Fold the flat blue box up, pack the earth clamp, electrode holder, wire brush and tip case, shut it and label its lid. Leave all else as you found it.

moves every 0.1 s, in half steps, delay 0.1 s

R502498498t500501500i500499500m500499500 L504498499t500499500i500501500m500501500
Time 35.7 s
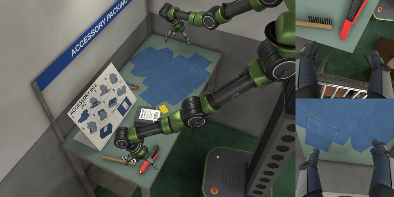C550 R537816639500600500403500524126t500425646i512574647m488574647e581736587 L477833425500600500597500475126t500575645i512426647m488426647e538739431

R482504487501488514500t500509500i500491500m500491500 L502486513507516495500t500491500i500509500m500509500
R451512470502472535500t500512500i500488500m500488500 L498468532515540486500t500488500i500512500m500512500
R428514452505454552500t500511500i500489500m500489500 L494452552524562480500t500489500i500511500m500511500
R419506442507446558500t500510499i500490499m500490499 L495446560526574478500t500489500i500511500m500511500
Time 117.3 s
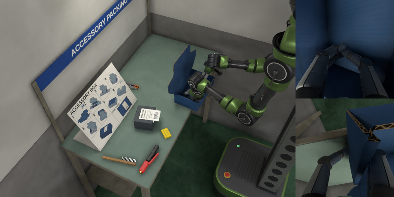C550 R577854590471595509448492415003t500504641i512525645m488525647e670798558 L549857550468584544568553449000t500499643i512495648m488492645e614797472

R503492505500486500500
R503494507500476500500
R503494505500490500500
R503494505500514500500
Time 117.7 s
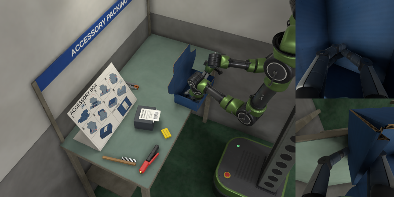C550 R577854590470595506455492411003t500505641i512526646m488524647e671798558 L549856550469584544568553449000t500499643i512495648m488492645e614797471

R504494503500536500500
R502496502500540500500
R501496504502516500500
R503494505500490500500m500475491
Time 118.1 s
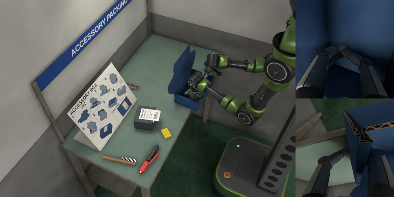C550 R577854590472595511440492420004t500504641i512524645m488526647e668798558 L549856550468584545568553449000t500499643i512495648m488492645e614797472

R503494505500482500500
R503494505500488500500
hold
hold
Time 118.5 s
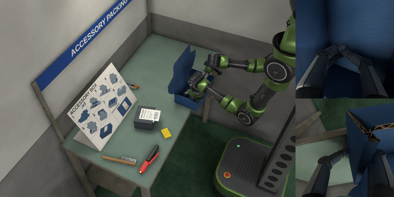C550 R577854590471595509447492415003t500505641i512525646m488525647e670798558 L549856550468584544568553449000t500499643i512495648m488492645e614797472

hold
R499494496t500509495i500492498m500487497
R494494489t500501500i500499500m500499500
R489494484t500499500i500502500m500502500
R486486479t500499499i500503500m500504500 L502520498
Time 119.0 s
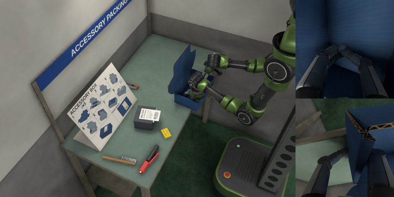C550 R577853589471595509447492416008t500500644i512525646m488525647e669798558 L549857550468584544568553449000t500499643i512495648m488492645e614797472

R489450484498500502500t500500498i500505500m500505500
R492408488495498505500t500502497
R493386493488496508500t500505495i500501500m500500499
R496388491481494513500t500508494i500497500m500497500
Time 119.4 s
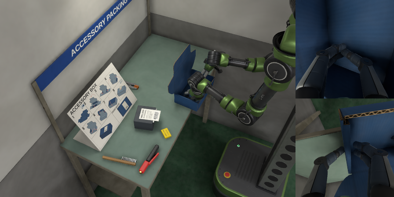C550 R576842587469595507448489415020t500492645i512529646m488529647e669798558 L549857550468584544568553449000t500499643i512495648m488492645e614797472

R492414488472490519500t500510494i500494500m500494500
R491440484465486524500t500509495i500493500m500493501
R484470477458484529500t500491502i500494500m500494500
R478486467456482530500t500481505i500495501
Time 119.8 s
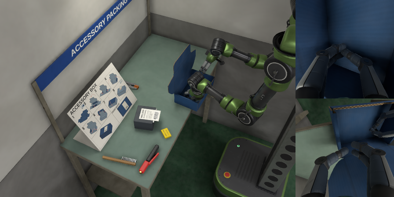C550 R574830584458590486457467416006t500499640i512522646m488523647e670798558 L549857550468584544568553449000t500499643i512495648m488492645e614797472

R469504458456482530500t500481505i500497501
R466518451458484529500t500488503
R475530461470490521500t500494501
R486536477t500497501
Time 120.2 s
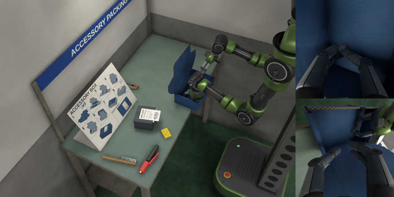C550 R569832576447575461472441424023t500481645i512519647m488521647e673798558 L549857550468584544568553449000t500499643i512495648m488492645e614797472

R494538491i500501500
R498536498
R498530500
R500526500
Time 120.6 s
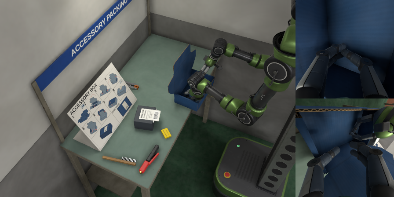C550 R568836575445573460473439425023t500481645i512520647m488521647e675798558 L549857550468584544568553449000t500499643i512495648m488492645e613797472

R500530500
R500530500t500495501
R500528500
Rt500491502
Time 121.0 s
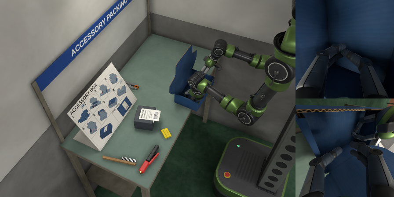C550 R568838575446575462473441424018t500485644i512520647m488521647e674798558 L549857550468584544568553449000t500499643i512495648m488492646e613797472

Rt500489503
R498526498t500488503
Rt500487503
Rt500486503
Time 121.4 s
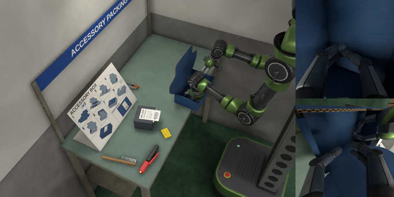C550 R568838575446576463472442423020t500484644i512520647m488521647e674798558 L549857550468584544568553449000t500499643i512495648m488492646e613797472

R500528498t500485503
R500532500t500485502
R500534500t500485502
Rt500485502
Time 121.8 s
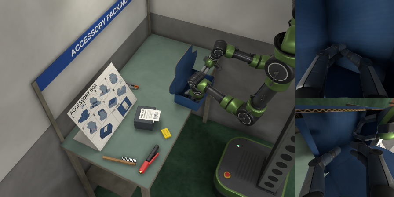C550 R568838575446576463472443423022t500482645i512520647m488521647e674798558 L549857550468584544568553449000t500499643i512495648m488492646e613797472

Rt500484502
Rt500484502
Rt500483502
hold
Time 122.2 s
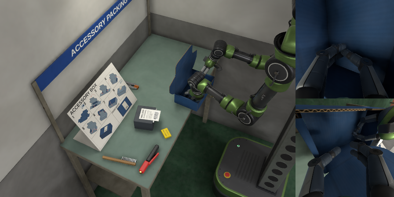C550 R568838575446576464472443423023t500481645i512520647m488521647e674798558 L549857550468584544568553449000t500499643i512495648m488492646e613797472

R502530502t500479502i500504500m500503500
R505506507489498502500t500469500i500512500m500511500
R508478514493498503500t500466499i500512500m500512500 L502516498
R517454530500502502500t500467498 L502496498
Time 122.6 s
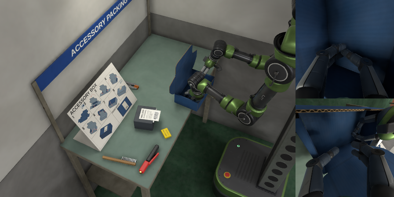C550 R568836574447576463472443423044t500468646i512529647m488529647e674798558 L549857550469584544568553449000t500499643i512495648m488492646e613797472

R528440544510508500500t500474497 L505476505496498497500
R544446559523514494500t500483498 L507472526495492503500
R557454568536520490500t500493499 L512476553494488511500t500501500i500503498m500503499
R566462573545522488500t500512502 L517490572492480519500m500502500
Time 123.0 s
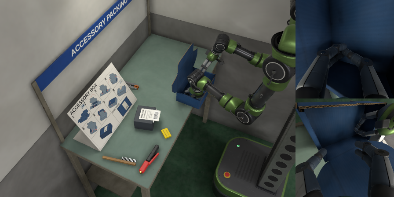C550 R574827584447581476465453419072t500444643i512533647m488533647e676799557 L550853554466585541569552450000t500502644i512496647m488494646e613797474

R567466576547524486500t500519503 L517498583489476524500i500503498m500503499
R565468577549524487500t500519502 L510502579496478524500t500497498i500505497m500504498
R559472574547522486500 L499504569503482519500t500496498m500505498
R543480553532516490500 L487504548504490511500t500494498i500506497m500506498
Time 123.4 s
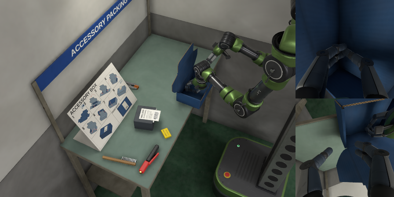C550 R585822598452587507451480415053t500464646i512533647m488533647e681798556 L551853567450581532568559457000t500502644i512497646m488495646e611794483

R524490525517508495500 L476502532t500499500i500503499m500502500
R507496505 L467500522502498502500t500501501i500502500m500501500
L462500519502496500500t500502501i500501500m500499500
L457500523i500501499
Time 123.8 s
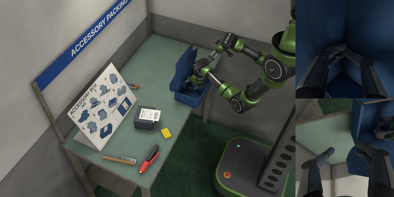C550 R588821602454587516448488416051t500465646i512533647m488533647e682798555 L546854572447579532568561459000t500503645i512496647m488495647e608792488

L452500526500496500500i500500499
L450498527500496500500t500501500m500501500
L451498525500496500500i500501499
L457498523500496500500m500502499
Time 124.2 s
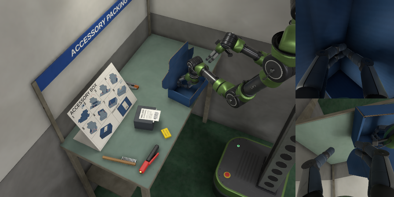C550 R587821602454587516448488416051t500465646i512533647m488533647e682798555 L537854577447579530569561461000t500503644i512496647m488494647e602788495

L464498518t500500499
L475498512
L482500507
hold
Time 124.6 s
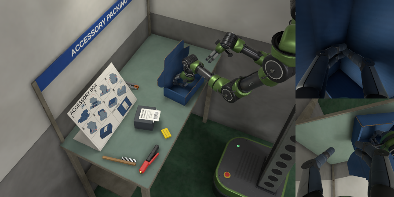C550 R587821602454587516448488416051t500465646i512533647m488533647e682798555 L532854580446579530569561462000t500503644i512496646m488495646e598785499

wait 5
R503498496
hold
hold
hold
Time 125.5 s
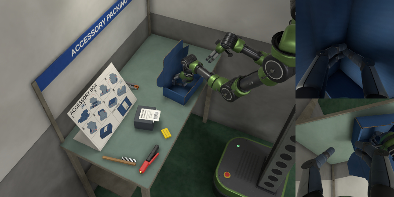C550 R588821602454587516448488416051t500465646i512533647m488533647e682798555 L531854580446579530569561462000t500504643i512496646m488495646e597785500

R520498534483512515500 L525456484t500500501
R539496572464526528500 L546412470t500511503i500490502m500491502
R555494600454536540500 L556382460501506504500t500530504i500476503m500476503
R560494605453538546500 L551382457502518509500t500541502i500463501m500462501
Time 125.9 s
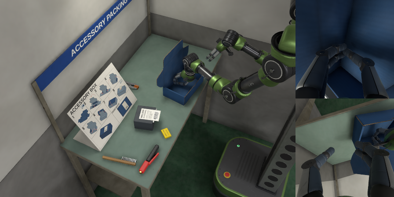C550 R591820609447584509443472423051t500465646i512533647m488533647e683798553 L536845577446579530569561462000t500509645i512492647m488491647e602789494

R560494605454538550500 L536408462499538516500i500471500m500470500
R555496600458536549500 L521438465494558521500t500520498i500476498m500478498
R537496572473526536500 L511452453489570526500t500509498i500487498
L507452432484574530500
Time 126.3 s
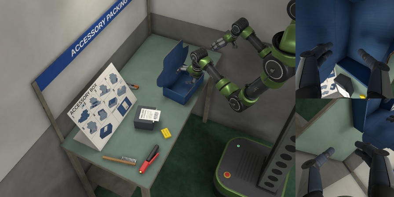C550 R600819627426567501442437449051t500465646i512533647m488533647e681798552 L542830571448574542552567446072t500546646i512457648m488457648e608793485

L502454411478574530500i500498499
L495460395471572527500
L490468388463570524500
L489474386458568519500
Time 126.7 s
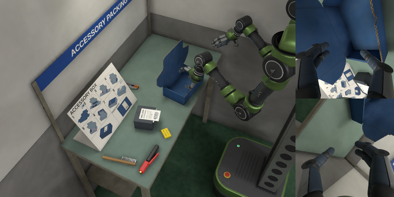C550 R601819630423564502443433453051t500465646i512533647m488533647e681798552 L542823557457573553511563423078t500549645i512453647m488453647e614797474

L488482388451566513500
L488488390446564508500
L487494394441560499500
L487502396438556493500t500499500
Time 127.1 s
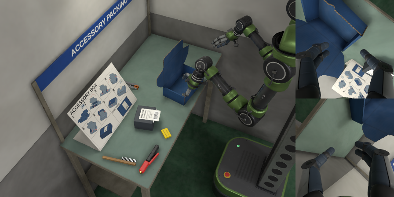C550 R601819630423564502443433452051t500465646i512533647m488533647e681798552 L540820537472585545474538411078t500549645i512453647m488453647e615797469

L488508402438554484500
L487516406437550480500
L487520406443542477500
L488526398453534479500
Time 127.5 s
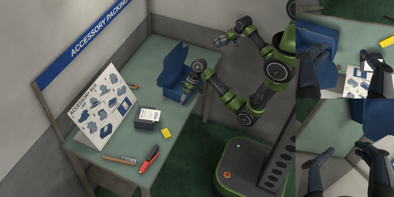C550 R601819630423564502443433452051t500465646i512533647m488533647e681798552 L538822520491598517448509415078t500548645i512453647m488453647e612797471

L487530382470522484500
L489536364
L487538351
L488538347498500502500
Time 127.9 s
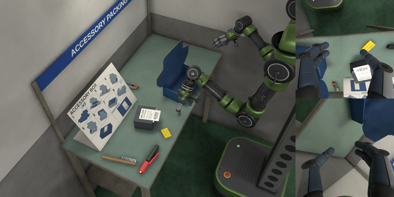C550 R601819630423564502443433452051t500465646i512533647m488533647e681798552 L536827499501600501438501422078t500548645i512453647m488453647e616798465

L485538349
L488538359
L492526401
L497514449
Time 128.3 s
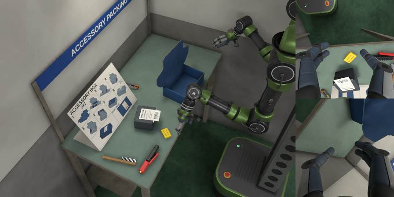C550 R601819629423564502443433452051t500465646i512533647m488533647e681798552 L534834473501600500438501422078t500548645i512453647m488453647e625798460

hold
hold
hold
hold
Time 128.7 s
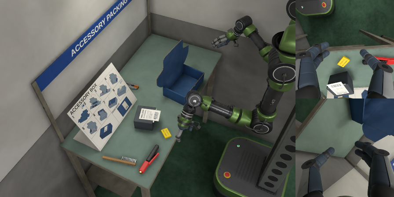C550 R601819630423564502443433452051t500465646i512533647m488533647e681798552 L534835469500600500438500422078t500548645i512453647m488453647e626798459

B498506493
B496516479
B493527464
B491537452
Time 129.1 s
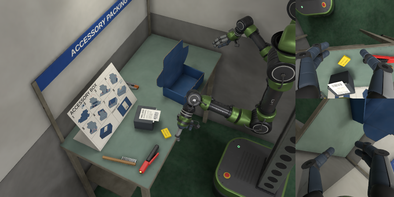C550 R606820629423564505441433455051t500465646i512533647m488533647e682798546 L532835472500600499435499424078t500548645i512453647m488453647e622798456

B489546442
R499496494500500500500 L499500494 B488553433
B488556428
B488557426
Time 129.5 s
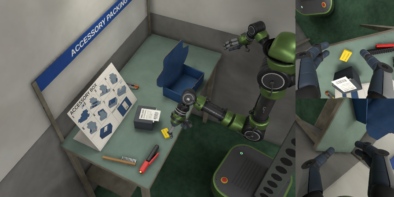C550 R624819617425564519434433466051t500465646i512533647m488533647e684798521 L523835476500600500422500437078t500548645i512453647m488453647e608798444

B489556428
B489552432
B490546440
B491538450
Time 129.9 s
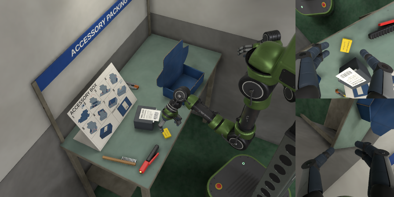C550 R642819601431564534428433481051t500465646i512533647m488533647e681798496 L513835484500600500411500455078t500548645i512453647m488453647e590798436

B493528463
B496517477
hold
hold
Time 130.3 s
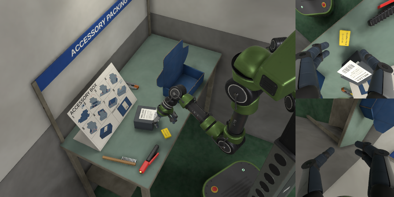C550 R648819592435564541427433488051t500465646i512533647m488533647e678798487 L509835489500600500407500464078t500548645i512453647m488453647e583798434

hold
hold
hold
hold
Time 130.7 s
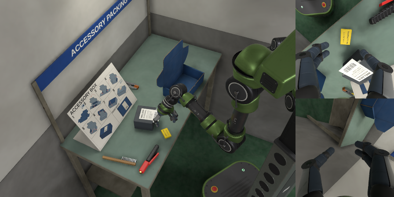C550 R649819594435564541427433488051t500465646i512533647m488533647e678798487 L510835490500600500407500464078t500548645i512453647m488453647e584798434

hold
hold
hold
L502504498t500499500i500501500
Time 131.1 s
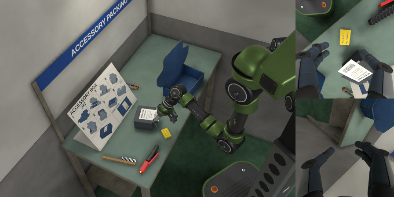C550 R649819593435564541427433488051t500465646i512533647m488533647e678798487 L510835489500600500407500464078t500548645i512453647m488453647e584798434

L503536493t500495500i500505500m500504500
L505570487
L505586485t500495500i500505500m500505500
L504582489t500495500i500505500m500505500
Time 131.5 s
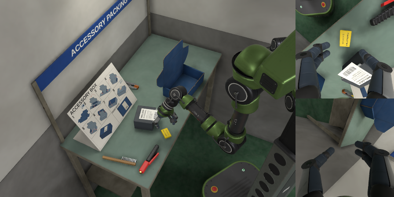C550 R649819593435564541427433488051t500465646i512533647m488533647e678798487 L510842488500600500407500464070t500544645i512457647m488456647e586798432

L503572494t500495500i500505500m500505500
L503562496t500495500i500505500m500505500
L502540498t500495500i500505500m500505500
L502520498t500495500i500505500m500505500
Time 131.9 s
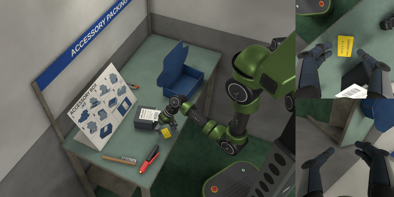C550 R649819593435564541427433488051t500465646i512533647m488533647e678798487 L511855487500600500407500464059t500538645i512463647m488462647e587798431

Lt500495500i500505500m500505500
Lt500495500i500505500m500505500
Lt500495500i500505500m500505500
Lt500495500i500505500m500505500
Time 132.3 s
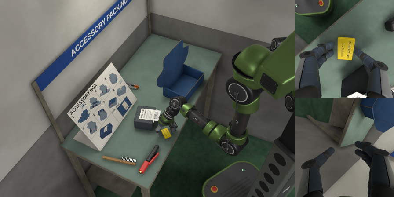C550 R649819593435564541427433488051t500465646i512533647m488533647e678798487 L511856488500600500407500464050t500533645i512467647m488465647e587798431

Lt500495500i500505500m500505500
Lt500495500i500505500m500505500
Lt500495500i500505500m500506500
Lt500495500i500506500
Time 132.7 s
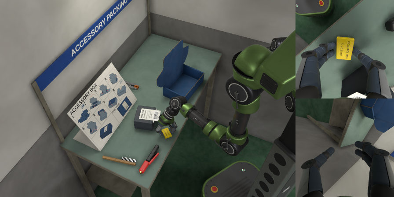C550 R649819593435564541427433488051t500465646i512533647m488533647e678798487 L511856488500600500407500464041t500527645i512470647m488467647e587798431

Lt500495500m500506500
Lt500501500i500501500m500506500
Lt500495499i500505499m500504499
Lt500486495i500512497m500511497
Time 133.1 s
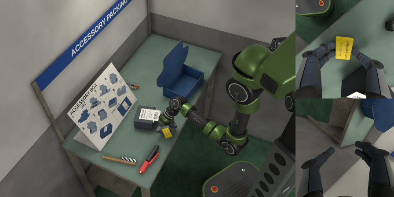C550 R649819593435564541427433488051t500465646i512533647m488533647e678798487 L511856488500600500407500464038t500525646i512470647m488470647e586798431

Lt500478491i500518495m500517495
L499498496t500477490i500520494m500519494
L499488496i500521494
L501472496t500479492
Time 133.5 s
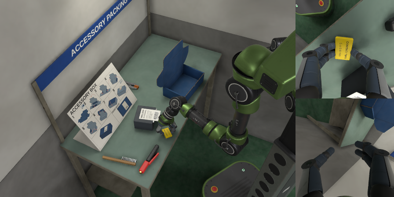C550 R649819593435564541427433488051t500465646i512533647m488533647e678798487 L511856487500600500407500464034t500522644i512471647m488471647e587798431

L502446498
L502424498
L500412500
L500414498
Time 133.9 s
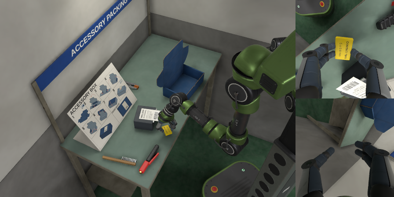C550 R649819593435564541427433488051t500465646i512533647m488533647e678798487 L511845487500600500407500464034t500522644i512471647m488471647e586798431

L500440498
L500468498
hold
hold
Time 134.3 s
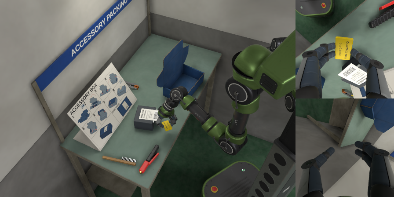C550 R649819593435564541427433488051t500465646i512533647m488533647e678798487 L511837487500600500407500464034t500522644i512471647m488471647e586798432

hold
L522494547502522500500
L544486594504544503500
L559482629506558503500
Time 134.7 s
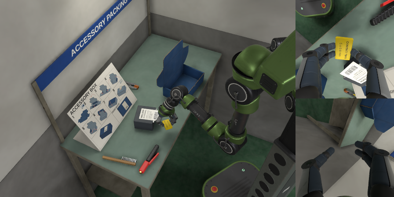C550 R649819593435564541427433488051t500465646i512533647m488533647e678798487 L513836494499600501403500474034t500522644i512471647m488471647e584798433

L564480636506560503500
L565480640507560503500
L566480638506558503500
L565480640506556501500
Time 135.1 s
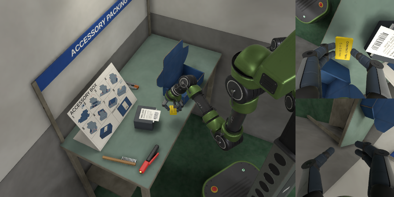C550 R649819593435564541427433488051t500465646i512533647m488533647e678798487 L524833518498600504400497509034t500522644i512471647m488471647e581798440

L565480640506554501500
L563480640504550501500
L563480640504548503500
L561484640500546502500
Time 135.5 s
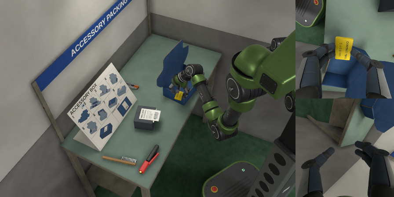C550 R649819593435564541427433488051t500465646i512533647m488533647e678798487 L534830543498600506408496539034t500522644i512471647m488471647e577796453

L555496630498542500500
L529534595492532499500
L499574551490522498500
L477604512492512499500
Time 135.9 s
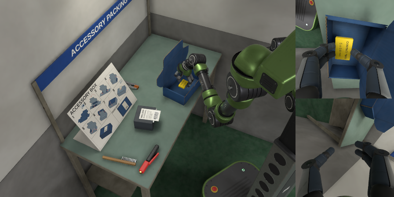C550 R649819594435564541427433488051t500465646i512533647m488533647e678798487 L540834561499600502418498557034t500522644i512471647m488471647e575792467

L471612493
L478600488
L488576490
L495546493
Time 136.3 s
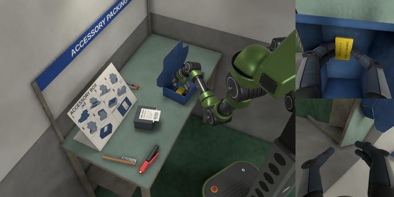C550 R649819593435564541427433488051t500465646i512533647m488533647e678798487 L536852560500600500419500559034t500522644i512471647m488471647e574792467

hold
hold
hold
hold
Lt500490497i500511498m500510498
